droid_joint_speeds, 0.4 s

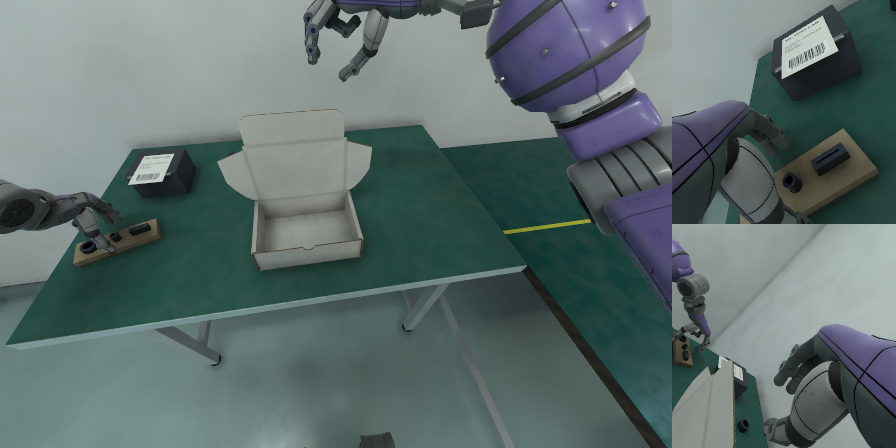R joints 100 38 -39 90 97 -65 -33, 596 -71 331, 31 41 -86, 24 84 49, 35, tips 15 22 124, 24 72 125, 6 72 125, -10 41 66. L joints 73 67 -49 92 48 -60 46, 571 421 40, 0 0 -100, -95 -32 0, 75, tips 15 -2 124, 24 -91 125, 7 -92 125, -10 -40 66. Torso joints 384. Base. Camera 176 -12 458, 63 -10 -77, -16 -99 0

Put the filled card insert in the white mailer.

[0.00, 0.00, 0.00, 0.00, 0.00, 0.00, 0.00, 0.63, 0.000, 0.000, 0.000, 0.000, 0.000, 0.000, 0.000, 0.000, 0.000, 0.000, 0.000, 0.000, -0.08, -0.05, -0.02, -0.08, -0.08, 0.11, 0.03, 0.37, 0.000, -0.022, 0.000, -0.003, 0.013, 0.000, 0.000, 0.013, 0.000, 0.000, 0.000, -0.003, 0.000, 0.000, 0.000, 0.000]
